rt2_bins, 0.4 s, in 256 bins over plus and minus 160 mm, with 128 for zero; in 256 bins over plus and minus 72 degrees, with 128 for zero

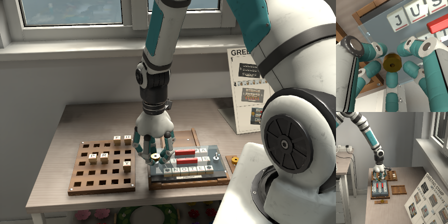R 437 -304 796, 0 0 -100, -61 80 0, 32, tips 0 -24 146, 23 -7 146, 14 20 146, -14 19 147, -23 -8 146. Base. Camera 100 367 1350, 35 -80 -48, -92 -40 -1

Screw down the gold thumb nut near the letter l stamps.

0 128 129 128 128 128 127 212 128 130 128 126 129 128 127 126 128 130 125 128 130 129 128 128 128 128
